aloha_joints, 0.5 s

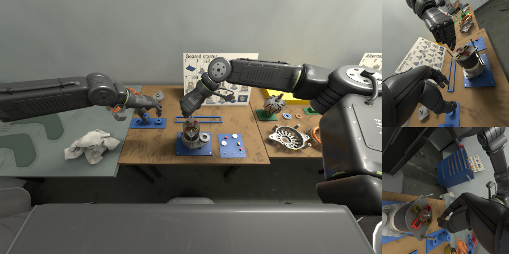R joints 91 32 -96 101 122 -56 -84, 447 13 230, 24 23 -94, -70 71 0, 0, tips 12 32 104, 13 48 105, 5 38 53, -9 35 47, -18 35 43. L joints 105 64 -115 124 86 -40 5, 450 160 216, 0 -1 -100, -57 82 -1, 39, tips 13 -14 104, 20 -65 105, 5 -66 105, -8 -34 56, -18 -33 50. Torso joints 747. Base. Head 0 56. Camera 125 2 625, 56 0 -83, 0 -100 0
[1.837, 1.108, -1.998, 2.156, 1.509, -0.699, 0.086, 0.48, 0.013, -0.014, 0.104, 0.020, -0.065, 0.105, 0.005, -0.066, 0.105, -0.008, -0.034, 0.056, -0.018, -0.033, 0.050, 1.592, 0.560, -1.677, 1.755, 2.132, -0.980, -1.474, 0.00, 0.012, 0.032, 0.104, 0.013, 0.048, 0.105, 0.005, 0.038, 0.053, -0.009, 0.035, 0.047, -0.018, 0.035, 0.043, 0.747, 0.000, 0.000, 0.000, 0.000, 0.978]

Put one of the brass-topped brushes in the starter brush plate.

[1.840, 1.109, -1.997, 2.156, 1.514, -0.701, 0.085, 0.48, 0.013, -0.013, 0.104, 0.020, -0.065, 0.105, 0.005, -0.066, 0.105, -0.008, -0.034, 0.055, -0.017, -0.033, 0.050, 1.554, 0.552, -1.704, 1.746, 2.106, -0.939, -1.497, 0.00, 0.013, 0.045, 0.100, 0.015, 0.035, 0.100, 0.005, 0.038, 0.053, -0.009, 0.036, 0.047, -0.018, 0.035, 0.043, 0.746, 0.000, 0.000, 0.000, 0.001, 0.976]
